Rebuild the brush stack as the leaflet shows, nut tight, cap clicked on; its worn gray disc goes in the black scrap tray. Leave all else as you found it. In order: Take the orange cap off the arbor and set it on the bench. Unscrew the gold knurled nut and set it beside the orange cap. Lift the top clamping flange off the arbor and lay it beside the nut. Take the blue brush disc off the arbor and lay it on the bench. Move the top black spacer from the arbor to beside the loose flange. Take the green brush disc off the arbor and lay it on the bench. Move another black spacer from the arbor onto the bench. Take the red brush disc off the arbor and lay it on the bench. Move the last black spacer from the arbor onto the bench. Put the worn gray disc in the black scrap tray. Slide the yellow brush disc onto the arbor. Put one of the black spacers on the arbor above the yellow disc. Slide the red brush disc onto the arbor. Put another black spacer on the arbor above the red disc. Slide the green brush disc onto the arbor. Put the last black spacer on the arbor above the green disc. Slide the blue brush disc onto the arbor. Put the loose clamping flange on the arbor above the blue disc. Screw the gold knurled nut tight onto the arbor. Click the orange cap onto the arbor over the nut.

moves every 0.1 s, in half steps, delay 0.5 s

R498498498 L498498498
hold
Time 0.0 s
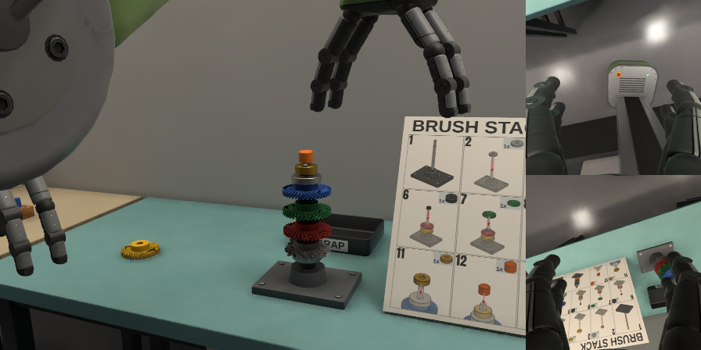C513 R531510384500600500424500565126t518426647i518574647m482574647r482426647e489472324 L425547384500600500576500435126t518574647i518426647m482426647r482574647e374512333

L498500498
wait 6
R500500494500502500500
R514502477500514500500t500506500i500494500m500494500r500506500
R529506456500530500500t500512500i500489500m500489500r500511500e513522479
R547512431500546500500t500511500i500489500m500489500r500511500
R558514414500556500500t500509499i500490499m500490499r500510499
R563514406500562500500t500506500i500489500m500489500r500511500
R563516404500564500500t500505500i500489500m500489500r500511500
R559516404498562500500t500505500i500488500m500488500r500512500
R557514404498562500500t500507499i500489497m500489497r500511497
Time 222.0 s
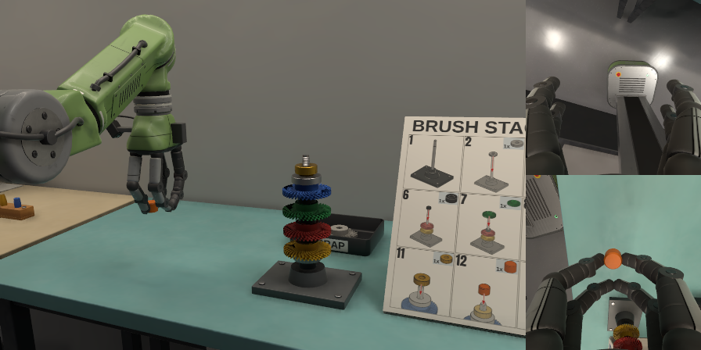C513 R457553447499600501534500594016t519484646i518516646m482507643r482494643e432515377 L333547414500600500599500489126t518574647i518426647m482426647r482574647e320512343

R584448476500514498500
R586448476500514498500
R586452476500516500500
R588456476500516500500
R590464476500516498500
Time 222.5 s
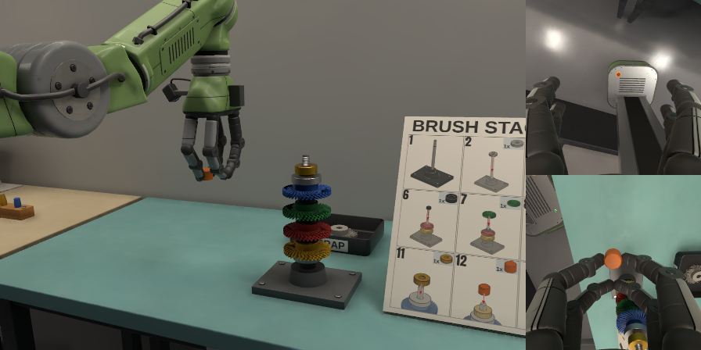C513 R481539441499600500546500589016t519484646i518516646m482507643r482494643e443504379 L333547414500600500599500489126t518574647i518426647m482426647r482574647e320512343

R586478476500514498500
R561502482500510498500
R535520488500506498500
R512518495
hold
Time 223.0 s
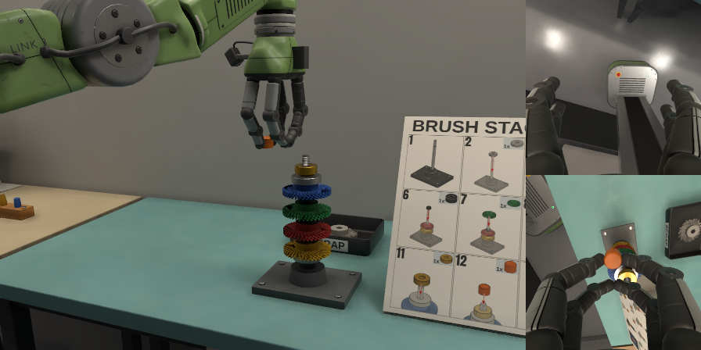C513 R505526435499600500559501581016t519484646i518516646m482507643r482494643e456491381 L333547414500600500599500489126t518574647i518426647m482426647r482574647e320512343

hold
Re487460489
hold
hold
Re487456489
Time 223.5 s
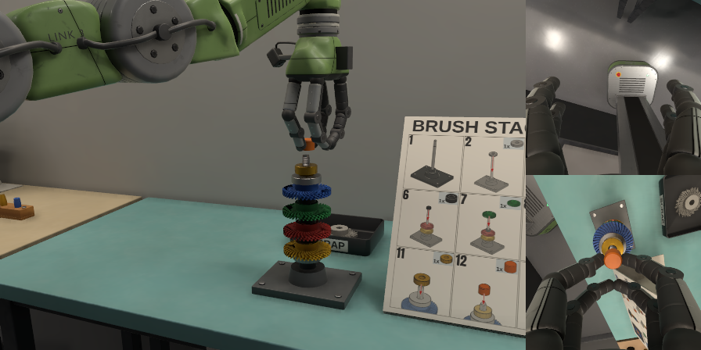C513 R518528432499600499564501577016t519484646i518516646m482507643r482494643e466491382 L333547414500600500599500489126t518574647i518426647m482426647r482574647e320512343

R496498498
hold
Re487456489
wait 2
R496500500
R496502500
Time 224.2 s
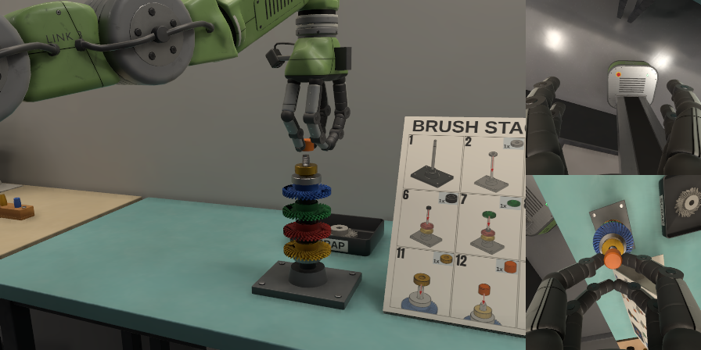C513 R518528432499600500564501577016t519484646i518516646m482507643r482494643e465491382 L333547414500600500599500489126t518574647i518426647m482426647r482574647e320512343

R496506498
R498508498e498502498
R498508498e498500498
R498506498e498502498
Re500502498
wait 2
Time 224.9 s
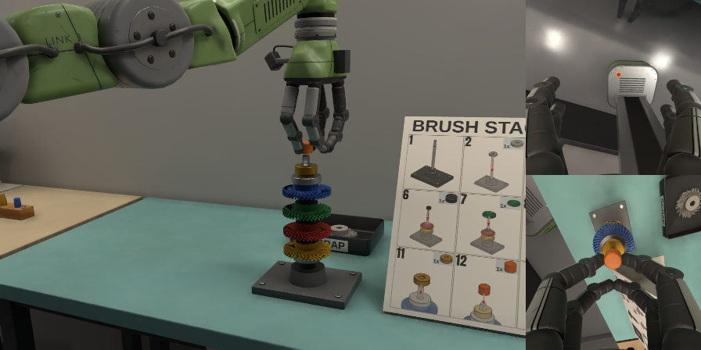C513 R517530432499600500564501577016t519484646i518516646m482507643r482494643e465492382 L333547414500600500599500489126t518574647i518426647m482426647r482574647e320512343

R496502498t500511496i500484494m500493497r500507497
R496506498t500518492i500475488m500484491r500516491e496500498 Le500502502
R498508498t500522490i500470485m500479488r500521488e498500498
R498510498t500523490i500469484m500479488r500522488e498502498
R498514498t500522489r500521488e498508498
R496516498e498512500
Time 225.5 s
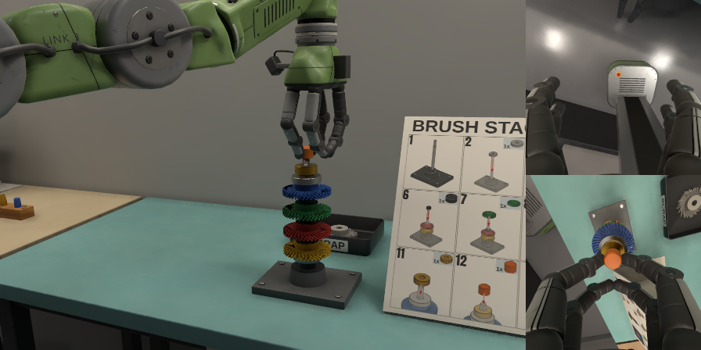C513 R517531432499600500564501577016t519484646i518516646m482507643r482494643e465492382 L333547414500600500599500489126t518574647i518426647m482426647r482574647e320512343

R498518498e498512500
Re500510500
R498508498
R498500498
R498494500
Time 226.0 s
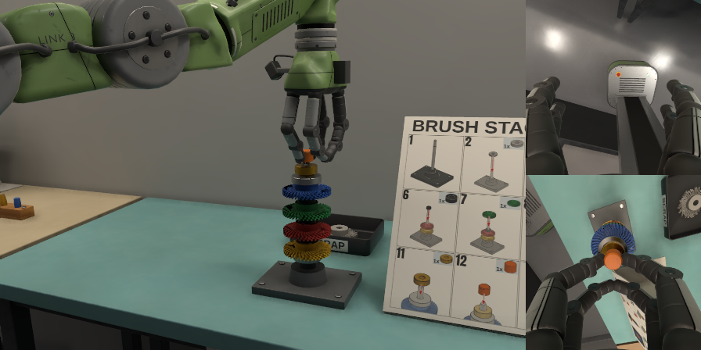C513 R517533432500600500564500577015t519485646i518516646m482505643r482495643e464492381 L333547414500600500599500489126t518574647i518426647m482426647r482574647e320512343

R498488498
R498488498
R498488498e498486500 Le500502500
hold
hold
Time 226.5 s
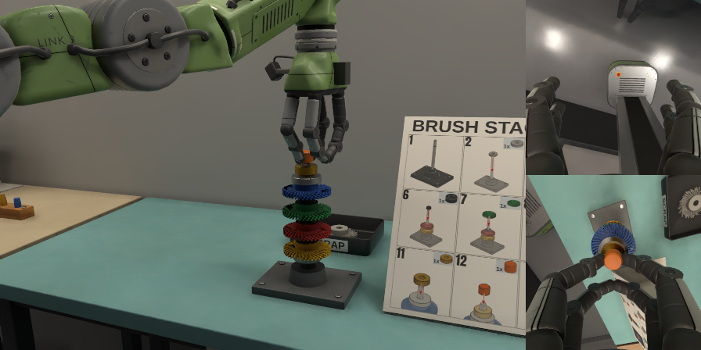C513 R517533432499600500564500577015t518485646i518516645m482505643r482495643e464493381 L333547414500600500599500489126t518574647i518426647m482426647r482574647e320512343

hold
hold
R496494498t500512496i500483494m500489495r500511495
R496498498t500501500i500500501m500499500r500501500
Rt500499500i500501500m500501500r500499500
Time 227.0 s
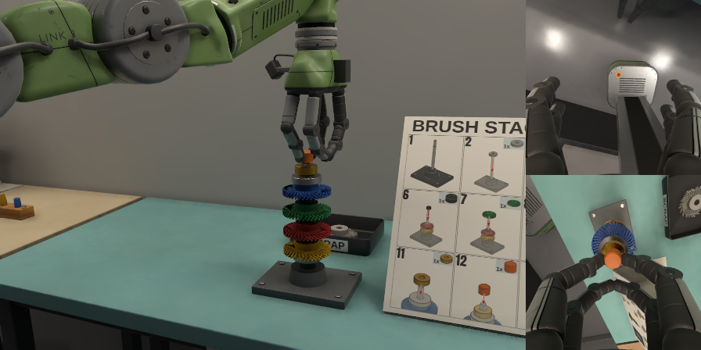C513 R517532432499600499564501577015t519485646i518516646m482505643r482495643e464491381 L333547414500600500599500489126t518574647i518426647m482426647r482574647e320512343

Rt500499499i500501499m500501499r500499499
Rt500498499i500501499m500501499r500499499
Rt500498500i500502500m500502500r500498500
R498500498t500492500i500508500m500513502r500486502
R498496498t500486501i500513500m500520503r500479503
R498478498t500482501i500517500m500524503r500475503
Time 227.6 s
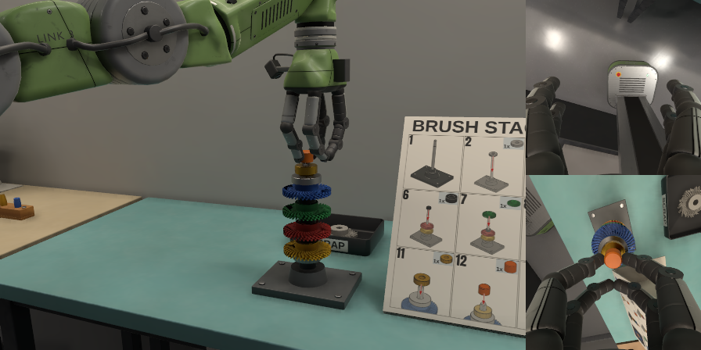C513 R517532432500600500564500577020t519482646i518518647m482508643r482493643e464491381 L333547414500600500599500489126t518574647i518426647m482426647r482574647e320512343

R496458500t500488500m500519502r500481502
R488444503
R475444510m500506500
R452462527r500497500
R427484543i500501500
R416496552
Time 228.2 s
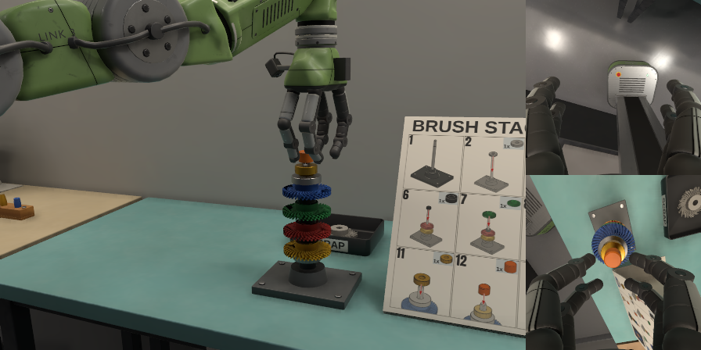C513 R517531432499600500564501577046t519468647i518530647m482526646r482474646e464490381 L333547414500600500599500489126t518574647i518426647m482426647r482574647e320512343

R414498554
R414498550
R421498547
R435498538
R456498525
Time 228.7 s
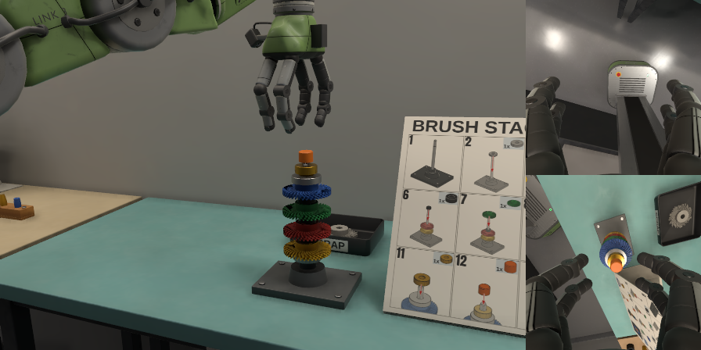C513 R508520438499600500564500577059t519462646i518537646m482538647r482462647e460483384 L333547414500600500599500489126t518574647i518426647m482426647r482574647e320512343

R477498512
R492498501
hold
hold
hold
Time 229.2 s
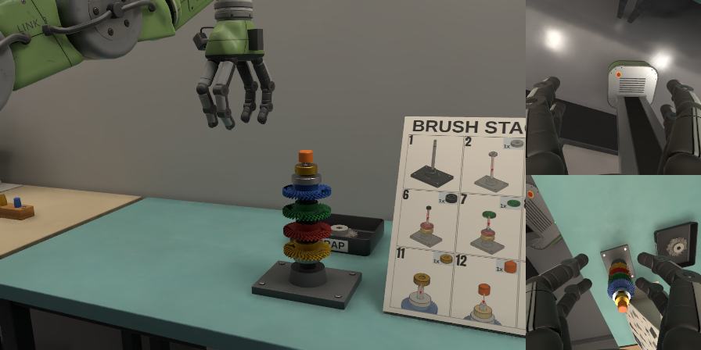C513 R485520453500600499564501577060t519462646i518538646m482538647r482462647e449485391 L333547414500600500599500489126t518574647i518426647m482426647r482574647e320512343

hold
hold
hold
hold
hold
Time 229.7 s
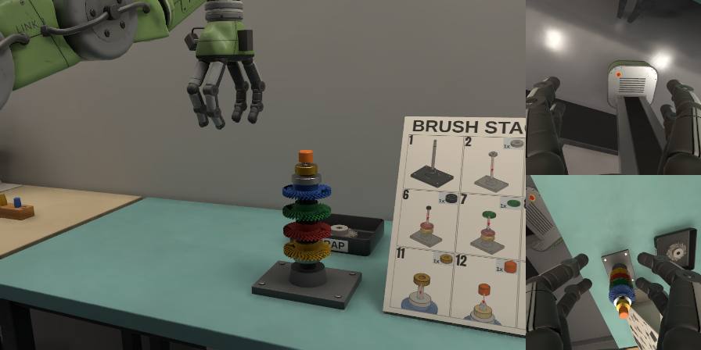C513 R484520454499600500564501577060t519462646i518538646m482538647r482462647e449485391 L333547414500600500599500489126t518574647i518426647m482426647r482574647e320512343

hold
hold
hold
hold
hold
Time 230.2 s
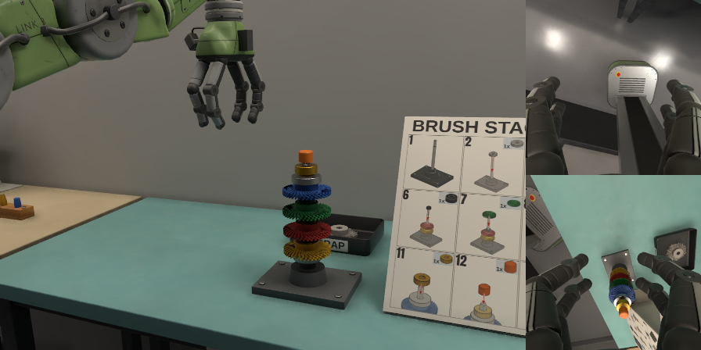C513 R484520454499600500564501577060t519462646i518538646m482538647r482462647e449485391 L333547414500600500599500489126t518574647i518426647m482426647r482574647e320512343

hold
hold
hold
hold
hold
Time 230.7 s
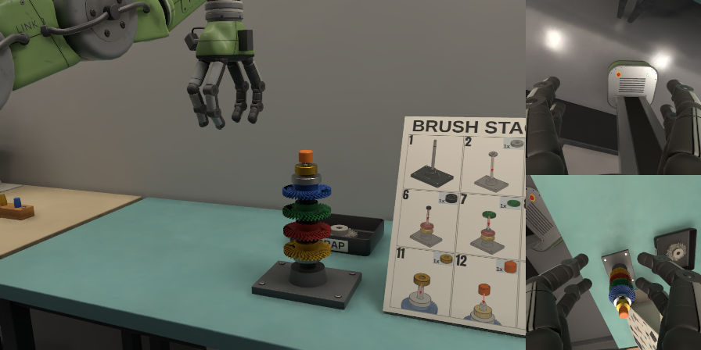C513 R484520454499600500564501577060t519462646i518538646m482538647r482462647e449485391 L333547414500600500599500489126t518574647i518426647m482426647r482574647e320512343

done
